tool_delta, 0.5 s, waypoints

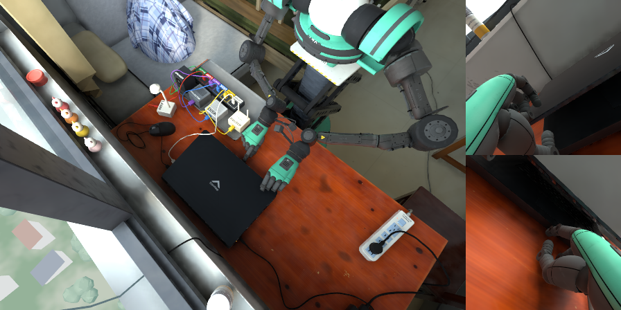R 48 897 415, -18 97 -19, -65 -26 -71, 0, tips 33 79 93, 30 122 115, 5 40 64, -10 38 59, -22 37 55. L 95 813 240, -34 86 -38, 57 51 64, 23, tips 17 -20 107, 16 -73 108, 6 -44 74, -10 -40 66, -22 -39 60. Base. Camera 878, -3 91 41, 100 3 0

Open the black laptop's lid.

R497499512503499500500t499497502i502498501m500500500r500500500l501500500 L500498503500500500499t500500500i500500500m500500500r500500500l501500500 B500500500
